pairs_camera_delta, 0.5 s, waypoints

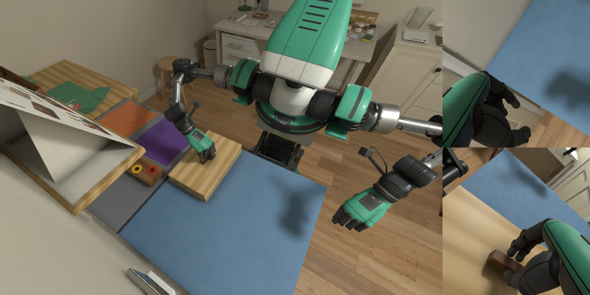R -63 29 838, 3 64 77, 84 40 -36, 19, tips 15 30 125, 24 64 126, 6 64 125, -10 42 56, -22 42 51. L 363 210 602, 2 64 77, 88 -37 29, 18, tips 15 -24 124, 15 -70 126, 7 -43 74, -10 -40 66, -22 -39 59. Base. Camera 1534, -3 -64 -77

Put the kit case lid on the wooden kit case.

R: position x=-39 y=-70 z=-32 rotation rx=+0.1 ry=+0.0 rz=-0.1 grip=+17 thumb thumb_x=+0 thumb_y=-9 thumb_z=+0 index index_x=+0 index_y=+8 index_z=+0 middle middle_x=+0 middle_y=+8 middle_z=+0 ring ring_x=+0 ring_y=-2 ring_z=+9 little little_x=+0 little_y=-2 little_z=+6 | L: position x=+0 y=+0 z=+0 rotation rx=+0.1 ry=+0.1 rz=+0.1 grip=+1 thumb thumb_x=-1 thumb_y=-1 thumb_z=+0 index index_x=+0 index_y=+0 index_z=+0 middle middle_x=+0 middle_y=+0 middle_z=+0 ring ring_x=+0 ring_y=+0 ring_z=+0 little little_x=+0 little_y=+0 little_z=+0 | base forward=+0 left=+0 turn_left=+0.0
